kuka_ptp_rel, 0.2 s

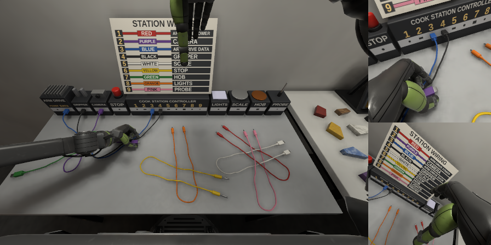R joints 118 16 -72 98 -97 106 -100, 426 1 1265, 0 0 -100, 100 0 0, 96, tips 15 -12 123, 21 106 124, 4 106 125, -13 107 122, -28 104 102. L joints 74 67 -111 113 -158 25 -80, 447 220 836, 2 -44 -90, -100 -3 -1, 16, tips 15 -25 124, 16 -68 125, 6 -43 74, -10 -40 66, -21 -39 59. Torso joints 447. Base. Head 0 51. Camera 98 1 1409, 62 0 -78, 0 -100 0

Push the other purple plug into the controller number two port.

R: PTP_REL {A1 -0.02, A2 -0.07, A3 -0.04, A4 -0.12, A5 -0.04, A6 -0.03, A7 -0.06}
L: PTP_REL {A1 -2.21, A2 0.98, A3 2.57, A4 -0.64, A5 2.24, A6 -0.81, A7 -3.34}
L: GRIP(16.2)
